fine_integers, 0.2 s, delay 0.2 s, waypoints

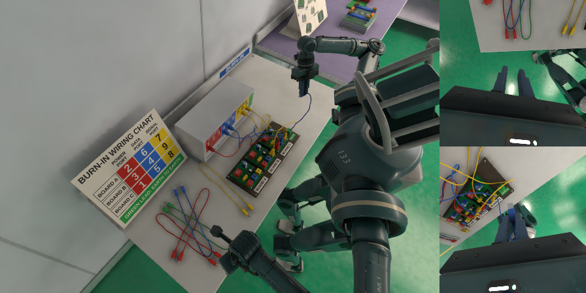R 211 -379 257, -20 26 -94, -78 -63 0, 13. L 382 375 229, 7 -5 -100, -64 -77 -1, 22. Base. Camera 400 536 1055, 12 -55 -82, -98 -22 1
21121,-37899,25685,-26718,12813,4504,1291,38162,37459,22860,29346,-10530,1240,2233,0,0,0

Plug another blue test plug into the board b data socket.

23704,-31166,27685,-28854,5796,7679,0,38182,37470,22881,29342,-10529,1237,2233,34,47,-5
